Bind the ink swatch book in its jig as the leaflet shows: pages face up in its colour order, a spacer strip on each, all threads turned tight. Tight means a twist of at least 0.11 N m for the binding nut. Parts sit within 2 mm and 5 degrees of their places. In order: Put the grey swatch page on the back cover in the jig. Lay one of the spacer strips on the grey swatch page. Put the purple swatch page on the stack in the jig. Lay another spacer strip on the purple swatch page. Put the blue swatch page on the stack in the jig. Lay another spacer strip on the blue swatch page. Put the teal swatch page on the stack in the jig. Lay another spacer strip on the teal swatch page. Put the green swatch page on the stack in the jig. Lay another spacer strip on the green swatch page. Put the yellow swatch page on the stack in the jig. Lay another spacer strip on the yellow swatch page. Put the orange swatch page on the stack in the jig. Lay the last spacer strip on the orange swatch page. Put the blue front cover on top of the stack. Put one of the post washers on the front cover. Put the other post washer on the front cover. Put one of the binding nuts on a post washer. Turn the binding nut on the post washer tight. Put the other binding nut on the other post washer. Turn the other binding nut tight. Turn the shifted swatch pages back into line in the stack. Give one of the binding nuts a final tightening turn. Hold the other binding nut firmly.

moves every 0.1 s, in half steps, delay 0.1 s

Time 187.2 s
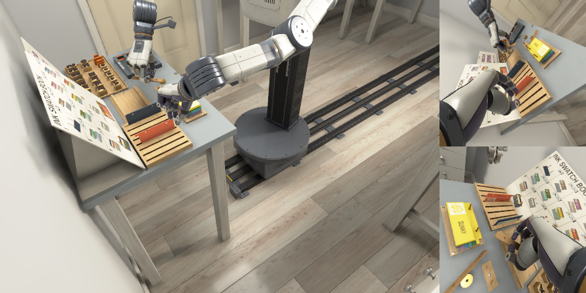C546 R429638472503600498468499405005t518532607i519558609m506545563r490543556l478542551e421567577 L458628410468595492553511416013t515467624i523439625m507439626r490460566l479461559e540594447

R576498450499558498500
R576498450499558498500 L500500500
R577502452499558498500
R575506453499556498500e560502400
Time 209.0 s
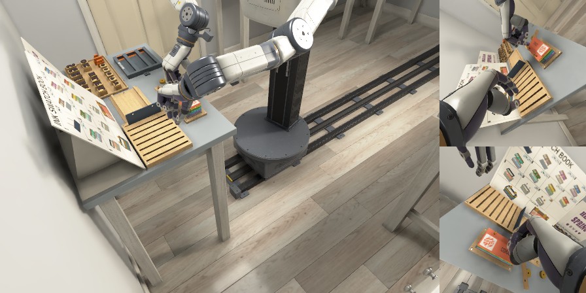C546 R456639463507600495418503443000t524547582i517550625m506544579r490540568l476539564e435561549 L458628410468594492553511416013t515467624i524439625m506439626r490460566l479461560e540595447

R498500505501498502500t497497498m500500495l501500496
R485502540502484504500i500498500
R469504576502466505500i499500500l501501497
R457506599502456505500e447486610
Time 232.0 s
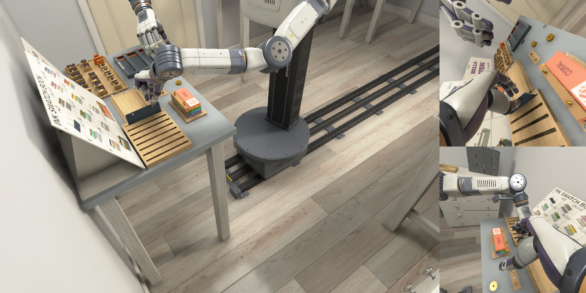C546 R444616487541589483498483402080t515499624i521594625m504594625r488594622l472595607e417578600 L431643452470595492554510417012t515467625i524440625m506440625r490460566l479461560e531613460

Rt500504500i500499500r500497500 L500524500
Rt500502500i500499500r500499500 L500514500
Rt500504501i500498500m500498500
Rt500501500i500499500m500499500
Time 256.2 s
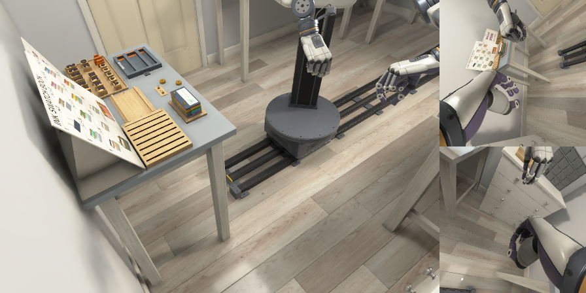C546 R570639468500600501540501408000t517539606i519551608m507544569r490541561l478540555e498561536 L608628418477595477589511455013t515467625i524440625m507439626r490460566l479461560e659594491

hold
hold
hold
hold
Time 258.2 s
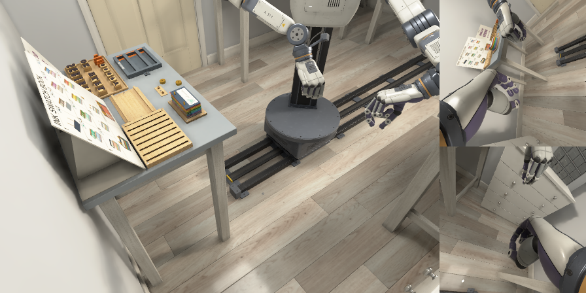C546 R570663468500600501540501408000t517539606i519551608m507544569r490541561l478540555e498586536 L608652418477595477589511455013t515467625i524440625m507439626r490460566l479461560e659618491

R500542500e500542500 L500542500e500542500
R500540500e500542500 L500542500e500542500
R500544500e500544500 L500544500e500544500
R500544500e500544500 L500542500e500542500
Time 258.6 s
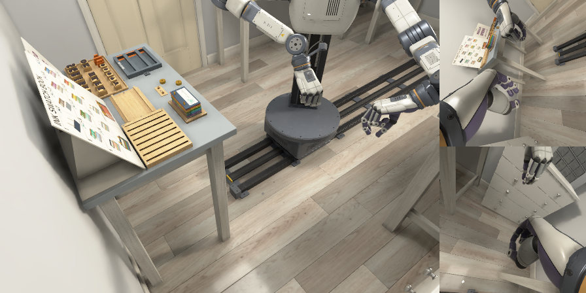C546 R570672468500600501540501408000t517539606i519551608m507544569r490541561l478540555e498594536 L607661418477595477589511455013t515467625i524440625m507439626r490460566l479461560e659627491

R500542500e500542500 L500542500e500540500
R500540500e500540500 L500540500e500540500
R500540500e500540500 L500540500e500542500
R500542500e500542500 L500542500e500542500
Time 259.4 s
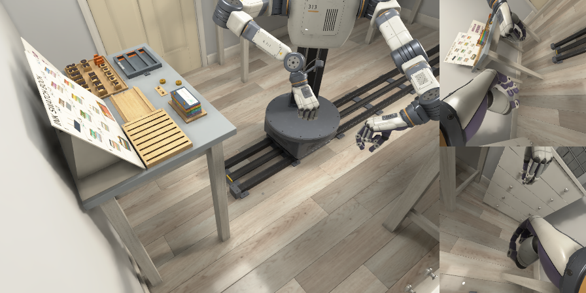C546 R570689468500600501540501408000t517539606i519551608m507544569r490541561l478540555e498611536 L607677418477595477589511455013t515467625i524440625m507439626r490460566l479461560e659643492

R500540500e500540500 L500538500e500540500
R500540500e500540500 L500538500e500540500
R500540500t500502499e500538500 L500538500e500540500
R500542500e500540500 L500542500e500542500
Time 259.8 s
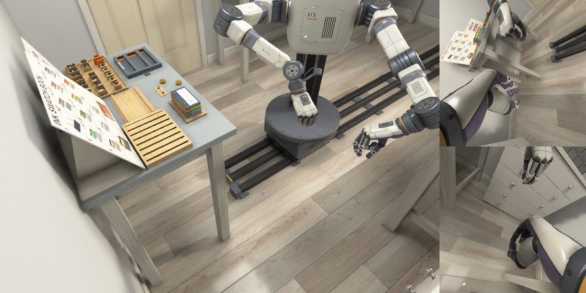C546 R570696468500600501540501408000t517539606i519551608m507544569r490541561l478540555e498617536 L607684418477595477589511455013t515467625i524440625m507439626r490460566l479461560e659649492

R500540500e500540500 L500542500e500542500
R500540500e500542500 L500542500e500540500
R500540500e500540500 L500540500e500540500
R500540500e500540500 L500538500e500540500
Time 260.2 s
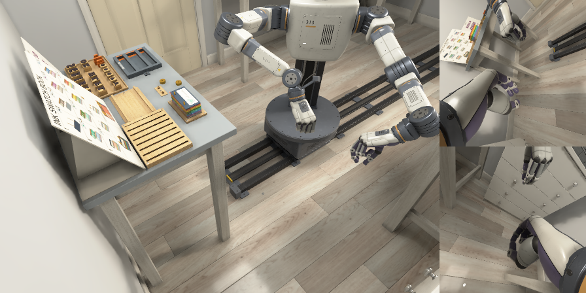C546 R570705468500600501540501408000t517539606i519551608m507544569r490541561l478540555e498628536 L607694418477595477589511455013t515467625i524440625m507439626r490460566l479461560e659660491

R500542500e500542500 L500540500e500540500
R500540500e500542500 L500540500e500540500
R500542500e500542500 L500542500e500542500
R500540500e500540500 L500542500e500542500
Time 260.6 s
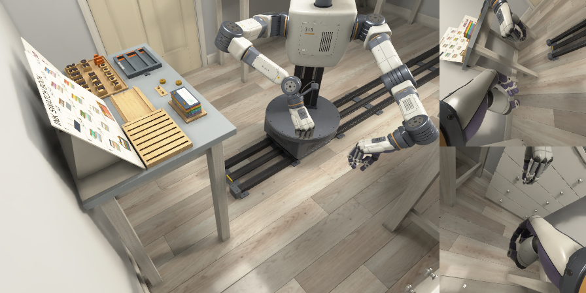C546 R570714468500600501540501408000t517539606i519551608m507544569r490541561l478540555e498636536 L607702418477595477589511455013t515467625i524440625m507439626r490460566l479461560e659668491

R500540500e500540500 L500540500e500540500
R500540500e500540500 L500540500e500540500
R500540500e500540500 L500540500e500540500
R500540500e500540500 L500542500e500540500
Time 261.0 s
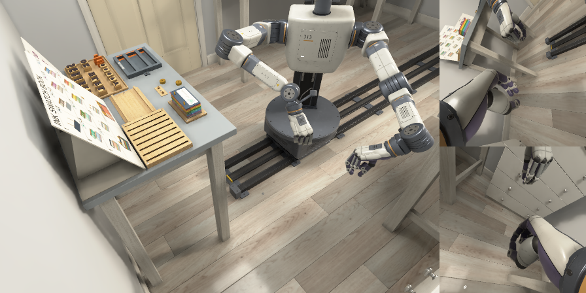C546 R570722468500600501540501408000t517539606i519551608m507544569r490541561l478540555e498644536 L607711418477595477589511455013t515467625i524440625m507439626r490460566l479461560e659676492

R500540500e500540500 L500540500e500540500
R500538500e500538500 L500538500e500540500
R500540500e500540500 L500538500e500540500
R500540500e500540500 L500540500e500540500
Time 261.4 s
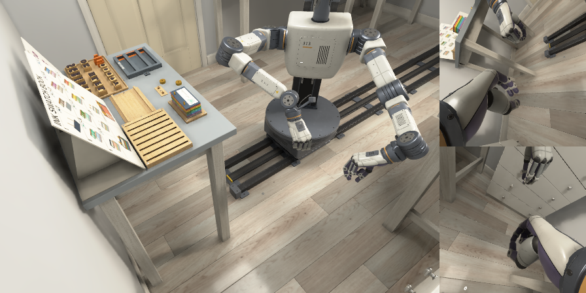C546 R570730468500600501540501408000t517539606i519551608m507544569r490541561l478540555e498652536 L608719418477595477589511455013t515467625i524440625m507439626r490460566l479461560e659685492

R500538500e500540500 L500538500e500538500
R500532500e501534502 L500532500e500536500
R500526500e501530502 L500526500e499532498
R500518500e501522502 L500518500e500522500
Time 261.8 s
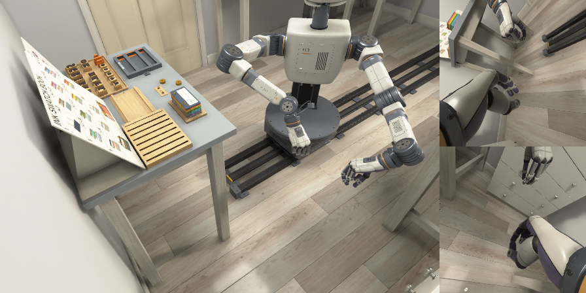C546 R570737468500600501540501408000t517539606i519551608m507544569r490541561l478540555e498658536 L607725418477595477589511455013t515467625i524440625m507439626r490460566l479461560e659690491

R500510500 L500510500e500512500
hold
hold
hold
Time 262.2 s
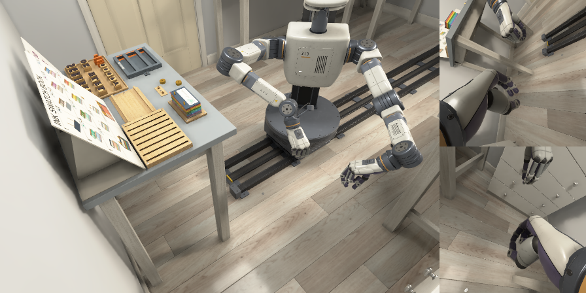C546 R570739468500600501540501408000t517539606i519551608m507544569r490541561l478540555e498661536 L608728418477595477589511455013t515467625i524440625m507439626r490460566l479461560e659694491

R487542515500512500500i500499499
R472582530500522500500t500497501i499504500m500500501r500500501l500499501
R464606541500528500500t500491500i499512500m499499503r500499503l501499503
R463602539500530500500t500489500i498515500m499500505r500499505l501499503e476570509
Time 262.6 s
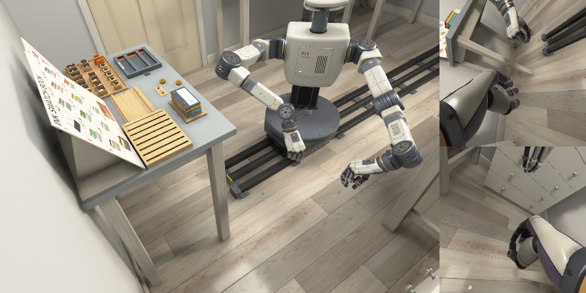C546 R566752473500600501528501404000t517536606i519556608m507544570r490541562l479539556e495669537 L607728418477595477589511455013t515467625i524440625m507439626r490460566l479461560e659694491

R465602540500530500500t500490500m500499504e480576509
R465604540500530500500i499506500m500500502l500500502e484578509 Le500500500
R465602540498528501500m500500501e486578513
R464604541498528501500i500500499e490580516
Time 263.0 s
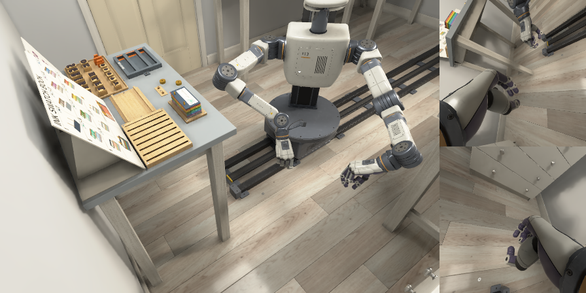C546 R558773481500600501507500400014t517527606i517568608m506543574r490540566l479539559e491685539 L607728418477595477589511455013t515467625i524440625m507439626r490460566l479461560e659694491

R465602540500528500500i500499500e494576516
R465602538500530500500e498578519
R465602540500530500500e500576520
R464602541500530500500e504576523
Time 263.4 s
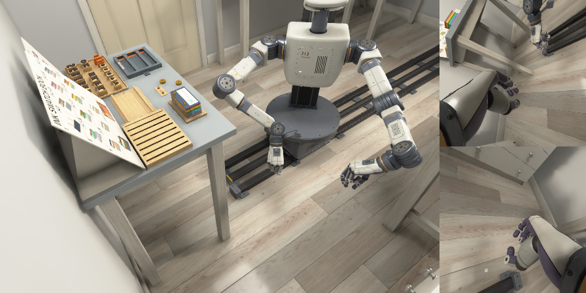C546 R551794489501600500487500401013t517527606i517567608m506543574r490540566l479539560e490701543 L607728418477595477589511455013t515467625i524440625m507439626r490460566l479461560e659694491

R465602540501528502500e508574523
R465600538499528503500e513572523
R466600537498528501500e516568521
R469598534500526500500e519564522
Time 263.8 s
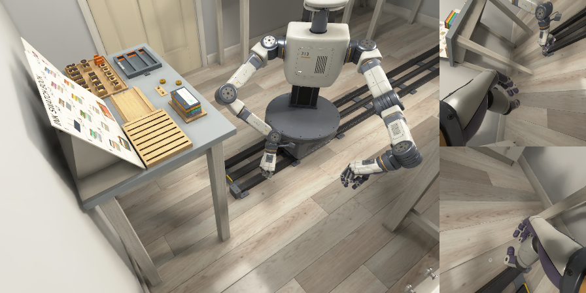C546 R544814497500600500467500406013t517527606i517567608m506543574r490540566l479539560e492715548 L607728418477595477589511455013t515467625i524440625m507439626r490460566l479461560e659694491

R474594529500522500500e522560519
R478588525500516500500e525556517
R486580517498512501500e529550511
R491572509
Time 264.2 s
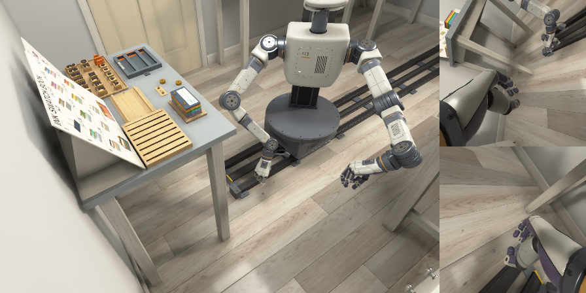C546 R539833502500600500455500411013t517527606i517567608m506543574r490540566l479539560e497727551 L607728418477595477589511455013t515467625i524440625m507439626r490460566l479461560e659694491

R495568504500504500500
R499564503
R501564502e540538501
R500560500
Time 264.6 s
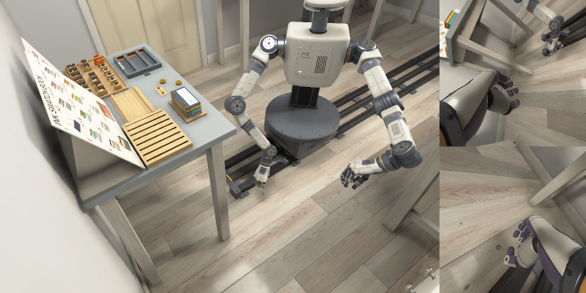C546 R539847502501600500454501411013t517527606i517567608m506543574r490540566l479539560e504735552 L607728418477595477589511455013t515467625i524440625m507439626r490460566l479461560e659694491

R499538498
hold
hold
hold
R500522500
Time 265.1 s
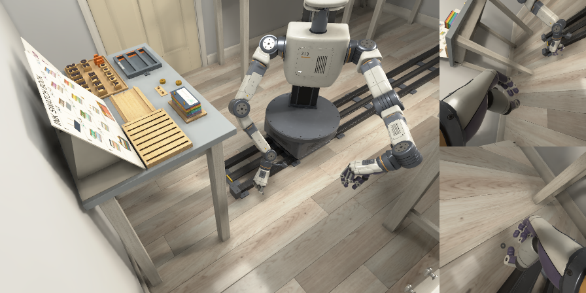C546 R539851502500600500454500411013t517527606i517567608m506543574r490540566l479539560e508738553 L607728418477595477589511455013t515467625i524440625m507439626r490460566l479461560e659694491

R500542500
R501552502
R500544500
R499536503
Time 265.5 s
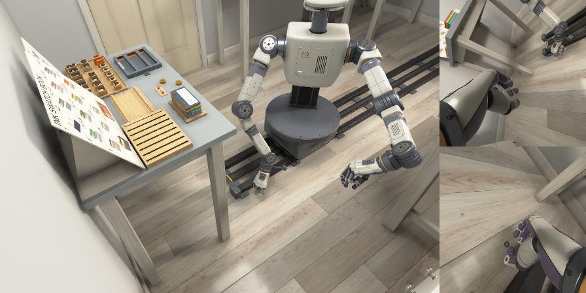C546 R539859502500600500454500411013t517527606i517567608m506543574r490540566l479539560e515744555 L607728418477595477589511455013t515467625i524440625m507439626r490460566l479461560e659694491

R500526500e527514501
R500514500
hold
Ri500501501
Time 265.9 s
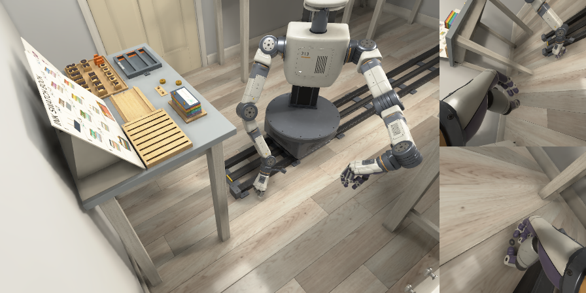C546 R539864502500600500454500411013t517526606i517566607m506543574r490540566l479539560e518746555 L607728418477595477589511455013t515467625i524440625m507439626r490460566l479461560e659694491

hold
Rt500505500i500496501
hold
Ri500495500
Rt500502500i500495500
R502502504t500502500i500495500
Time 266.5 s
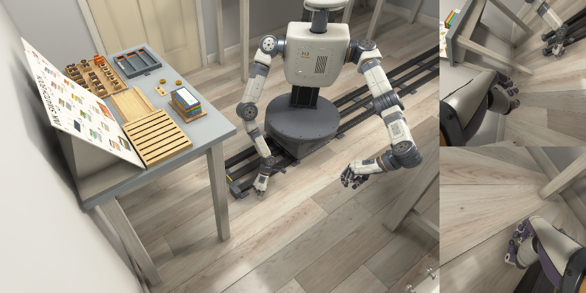C546 R538864502500600500454500411007t517531606i518563608m506543574r490540566l479539560e518746555 L607728418477595477589511455013t515467625i524440625m507439626r490460566l479461560e659694491

R501500502t500502500i500495500
Rt500503500i500495500
Rt500503500i500495500
R501502502t500499499i500499499
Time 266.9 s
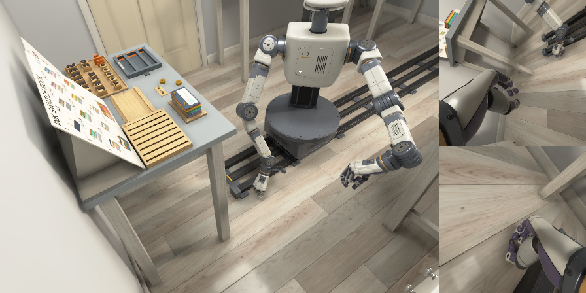C546 R539863502500600500454500411003t517533607i518558608m506543574r490540566l479539560e518746555 L608728418477595477589511455013t515467625i524440625m507439626r490460566l479461560e659694491

Rt501502498i501497498m500500499r500500498l500500499
R501502502t501504497i501496497m500500497r500500497l500500497
Rl501500497
Rm500500497r500500497
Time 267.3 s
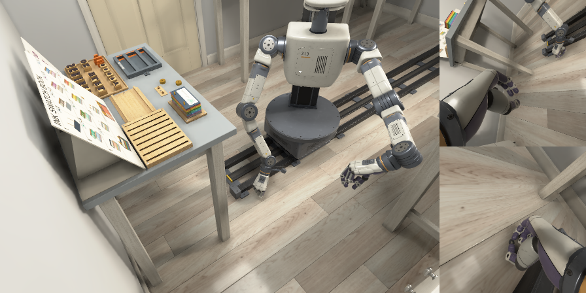C546 R539864502500600500454500411003t518533606i519559608m506543572r491540563l479539557e518746555 L607728418477595477589511455013t515467625i524440625m507439626r490460566l479461560e659694491

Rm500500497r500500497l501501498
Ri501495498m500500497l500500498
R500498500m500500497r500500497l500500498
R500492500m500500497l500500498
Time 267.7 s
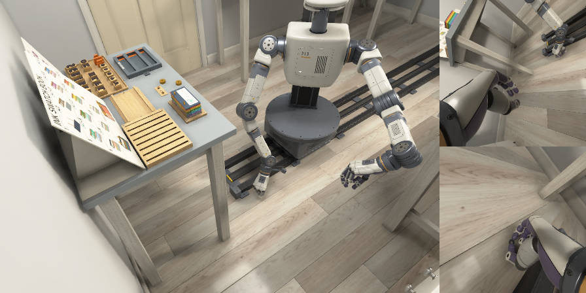C546 R539864502500600500454500411003t518533606i519559608m506543568r491540561l479540555e518746555 L607728418477595477589511455013t515467625i524440625m507439626r490460566l479461560e659694491

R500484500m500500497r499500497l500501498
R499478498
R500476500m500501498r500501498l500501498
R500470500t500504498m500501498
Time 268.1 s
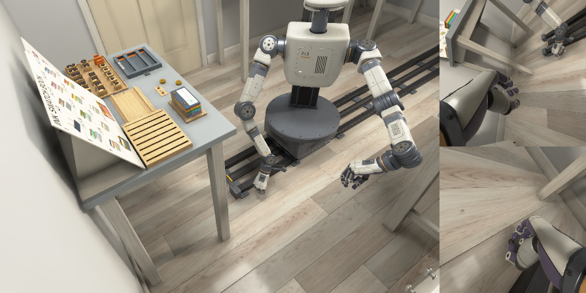C546 R539860502500600500454500411000t518536605i519555606m506544565r490540558l479541552e514743554 L607728418477595477589511455013t515467625i524440625m507439626r490460566l479461560e659694491

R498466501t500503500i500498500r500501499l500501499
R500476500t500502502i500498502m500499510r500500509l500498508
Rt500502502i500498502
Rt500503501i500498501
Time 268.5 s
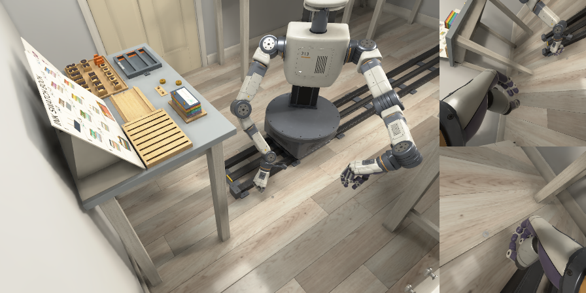C546 R539855502500600500454500411000t518538606i519552608m506543572r491540564l478539558e510740554 L607728418477595477589511455013t515467625i524440625m507439626r490460566l479461560e659694491

Rt499498500i499503500
R513502494500496500500t499489500i498515500
R531506486500490500500
R543510478500484500500t500491500
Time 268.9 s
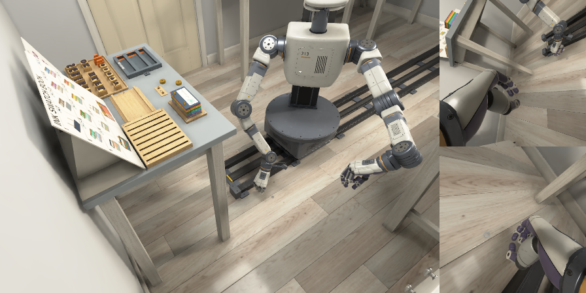C546 R541855501500600500457500410008t517531606i518564608m506543574r490540566l478539560e512741553 L607728418477595477589511455013t515467625i524440625m507439626r490460566l479461560e659694491

R543512478500482500500
R545510477500484500500
R545510477500484500500e538506483
R532508483500488500500
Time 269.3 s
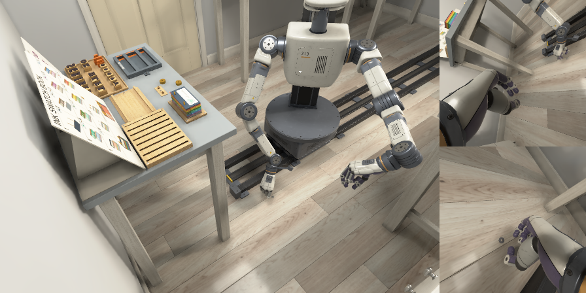C546 R551858497500600500467500405013t517527606i517567608m506543574r490540566l478539560e519743551 L607728418477595477589511455013t515467625i524440625m507439626r490460566l479461560e659694491

hold
R502500499
hold
hold
R500510500
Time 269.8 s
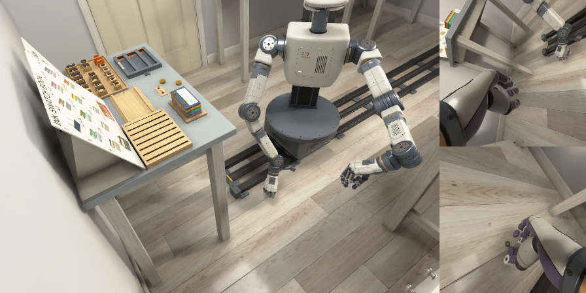C546 R552858496500600500470500405013t517527606i517567608m506543574r490540566l478539560e521743550 L607728418477595477589511455013t515467625i524440625m507439626r490460566l479461560e659694491

R500524500
R502530499e528526518
R502524499498500501500e524524520
R501514502e515514513
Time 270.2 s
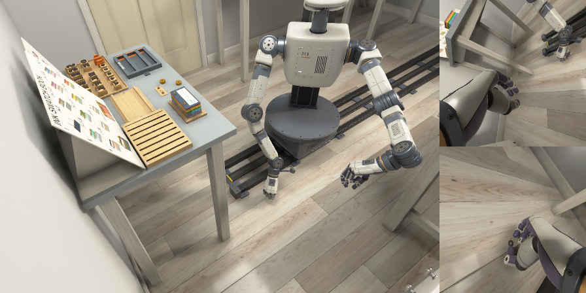C546 R552863496500600500470500405013t517527606i517567608m506543574r490540566l478539560e525747553 L607728418477595477589511455013t515467625i524440625m507439626r490460566l479461560e659694491

Re507506506
R500502500
hold
hold
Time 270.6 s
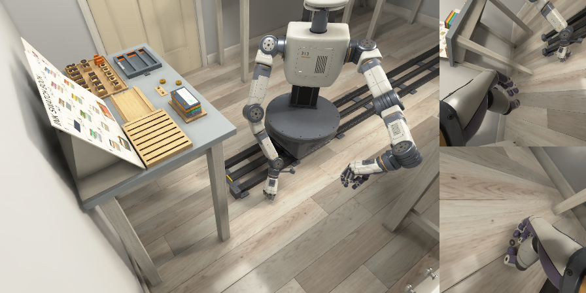C546 R552864496500600499470499405013t517527606i518567607m506543574r490540566l478539560e526748553 L607728418477595477589511455013t515467625i524440625m507439626r490460566l479461560e659694491

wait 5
R500502500
hold
hold
Rt500505500i500496500
hold
Ri500495500
Ri500496500
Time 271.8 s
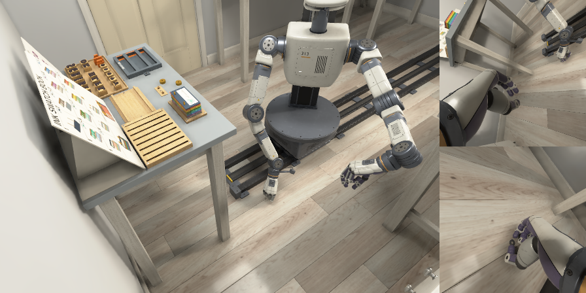C546 R552864496500600500470500405007t517531606i518563607m506543574r490540566l478539560e526748553 L607728418477595477589511455013t515467625i524440625m507439626r490460566l479461560e659694491

Rt500501500i500496500
Rt500502500i500496500
Rt500503500i500496500
Rt500503500i500496500
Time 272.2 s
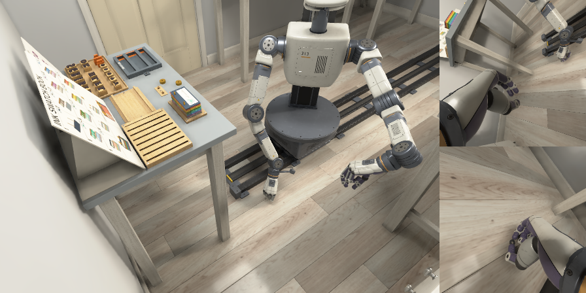C546 R552864496500600500470500405003t517533606i518560607m506543574r490540566l478539560e526748553 L607728418477595477589511455013t515467625i524440625m507439626r490460566l479461560e659694491

Rt500500499i500499500
Rt500501499i500498499m500500498r500500498l501501498
Rm500500497r500500497
Rt500502499i500498499m500500497l501500497
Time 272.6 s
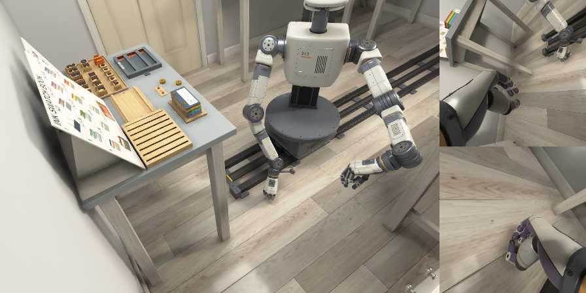C546 R552864495500600499470500405003t517533606i518559607m506543572r490540564l479540558e526748553 L607728418477595477589511455013t515467625i524440625m507439626r490460566l479461560e659694491

Rm500500497r500500497l500500498
Rl500500498
Rm500501498r499501498
R500500500
R500496500
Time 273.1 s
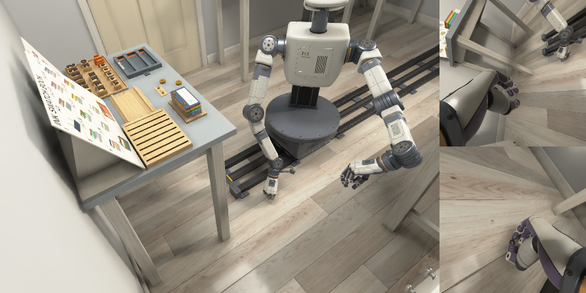C546 R552864496500600500470500405004t517533606i518559607m506544568r490541561l479540556e526748553 L607728418477595477589511455013t515467625i524440625m507439626r490460566l479461560e659694491

R500492500
R500490500
R500492500
hold
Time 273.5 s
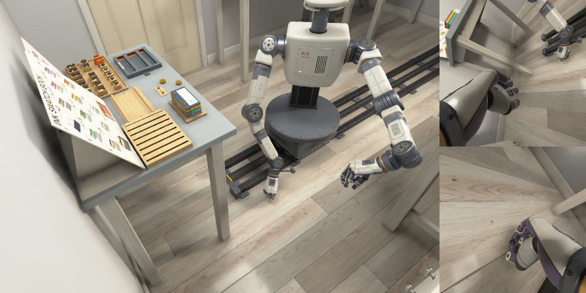C546 R552862496500600500470500405004t517533606i518559608m506544568r490541561l479540555e524747553 L607728418477595477589511455013t515467625i524440625m507439626r490460566l479461560e659694491

R500498500
hold
hold
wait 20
R500482500
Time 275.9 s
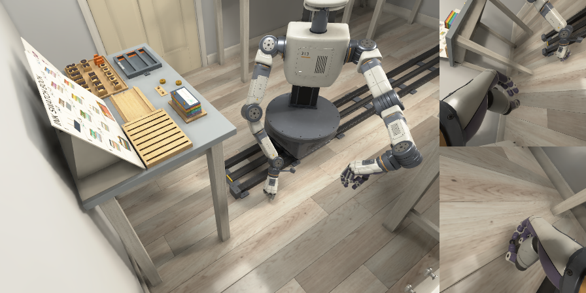C546 R552862496500600500470500405004t517533606i518559608m506544568r490541561l479540555e524747553 L607728418477595477589511455013t515467625i524440625m507439626r490460566l479461560e659694491

R500464500
R499450498
R500448500e458468486
R502438495500498500500e457460482
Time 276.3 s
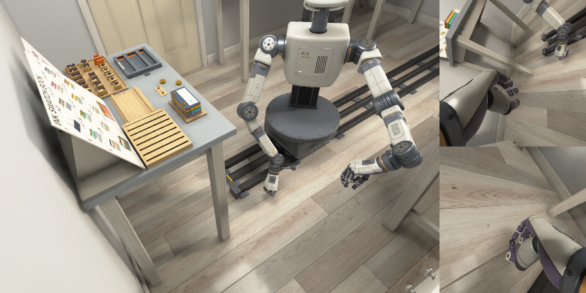C546 R552853496500600499470499405004t517533606i518559608m506544568r490541561l479540555e516742551 L607728418477595477589511455013t515467625i524440625m507439626r490460566l479461560e659694491

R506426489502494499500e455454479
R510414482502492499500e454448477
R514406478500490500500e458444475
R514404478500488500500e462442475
